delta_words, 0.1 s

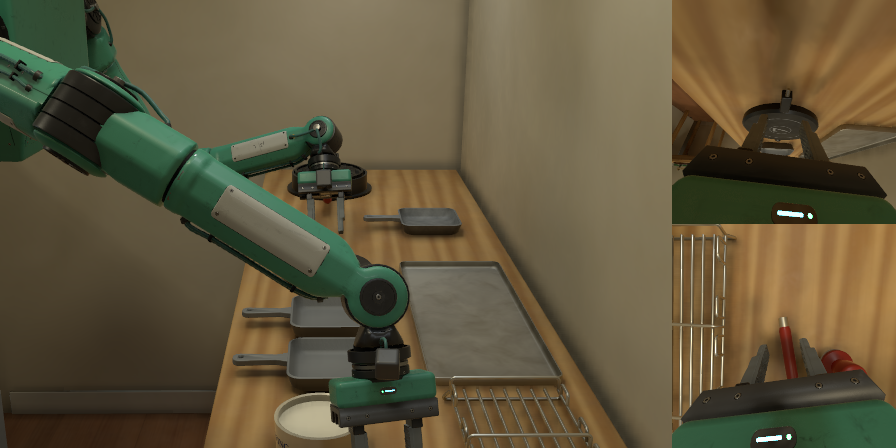R 64 564 816, 9 93 -36, -97 0 -23, 46. L -15 560 1709, 4 80 -59, 100 -7 -2, 47. Base. Camera 617, 0 31 95, 100 -1 0

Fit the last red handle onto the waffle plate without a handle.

R down 10 near 6 tipnear 2 tipright 1 L right 1 down 11 near 5 ccw 2 tipleft 4 B500500500
